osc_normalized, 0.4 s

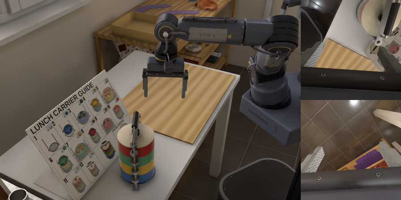R 402 -306 279, 0 0 -100, 0 100 0, 110. L 76 639 321, 0 2 -100, 52 85 2, 110. Base. Camera -680 1099 918, 72 -39 -58, -48 -88 -1

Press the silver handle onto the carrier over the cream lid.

[0.000, 0.000, 0.000, 0.000, 0.000, 0.000, -1.00, -0.001, -0.020, -0.004, 0.000, 0.000, 0.000, -0.99, 0.000, 0.000, 0.000]
